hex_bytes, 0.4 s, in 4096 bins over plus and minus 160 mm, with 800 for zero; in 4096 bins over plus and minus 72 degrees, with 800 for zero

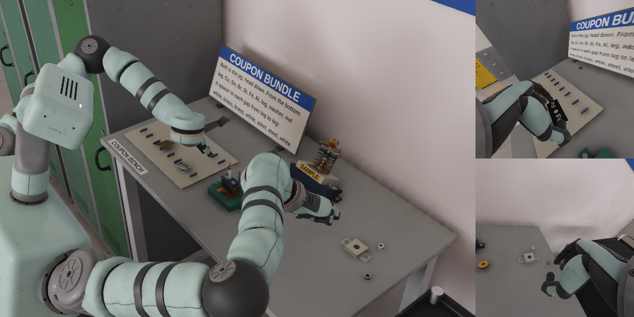R 159 781 807, 8 93 37, 98 0 -22, 11, tips 15 23 90, 14 56 91, 5 37 62. L -90 850 1148, 36 91 22, 51 0 -86, 27, tips 14 -13 91, 13 -67 91, 5 -38 53. Base. Camera 937, 0 61 79, 100 0 0

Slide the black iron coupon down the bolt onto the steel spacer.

7FC8027FF800800800DEF80080080080080080080080080084CC176EA8477FB77DDAA800800800800800800800800800800800800
